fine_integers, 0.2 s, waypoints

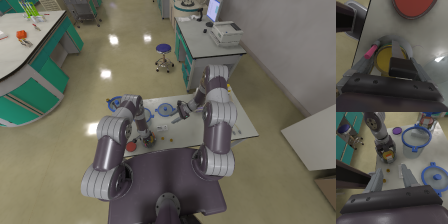R 405 -108 237, -7 76 -65, 100 9 0, 52. L 350 103 34, 0 0 -100, 95 31 0, 94. Base. Camera 12 -12 968, 52 -9 -85, -16 -99 0
40466,-10794,23685,-16180,-17753,-7428,5176,35036,10287,3352,-18463,-25391,-58,9400,0,0,0

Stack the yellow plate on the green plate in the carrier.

40472,-10750,23681,-16105,-17846,-7393,5082,35030,10252,3778,-18553,-25497,-167,9400,-10,-27,-1
